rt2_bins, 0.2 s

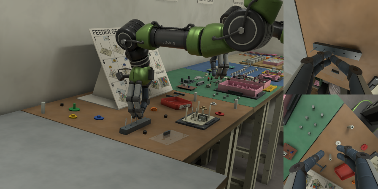R 404 -287 118, -1 0 -100, -71 71 0, 31, tips 0 -25 146, 12 23 147, -12 23 146. L 463 209 49, -19 29 -94, -3 -96 -29, 0, tips 0 7 146, 12 -7 147, -12 -6 146. Base. Camera -87 1169 391, 48 -84 -25, -86 -51 9

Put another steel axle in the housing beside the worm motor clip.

0 128 128 128 128 128 128 192 128 128 128 128 128 128 128 128 128 128 128 137 128 128 128 255 128 127 128 128 130 128 128 130 129 128 128 128
